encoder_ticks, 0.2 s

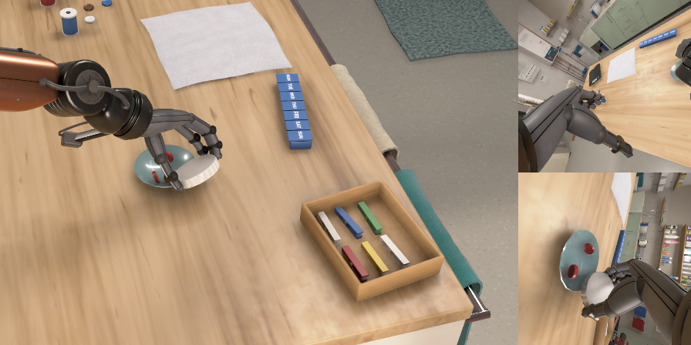R joints -25 113 -85 58 54 18 -9, 655 -253 805, -6 -61 -79, 100 -6 -3, 61, tips 13 3 105, 18 76 106, 3 78 105, -10 73 102. L joints -42 58 -37 92 -8 8 29, 594 15 1010, 0 0 -100, -100 0 0, 81, tips 13 10 103, 18 -89 104, 3 -89 105, -11 -90 102. Torso joints 202. Camera -95 -711 1629, 66 31 -69, 47 -88 5
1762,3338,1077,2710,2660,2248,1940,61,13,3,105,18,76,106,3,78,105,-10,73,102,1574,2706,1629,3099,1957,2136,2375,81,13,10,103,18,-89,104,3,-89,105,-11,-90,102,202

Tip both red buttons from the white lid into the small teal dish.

1758,3382,1012,2693,2639,2281,2003,47,14,15,105,17,68,106,3,76,105,-10,73,102,1574,2706,1629,3099,1957,2136,2375,81,13,10,103,18,-89,104,3,-89,105,-11,-90,102,202
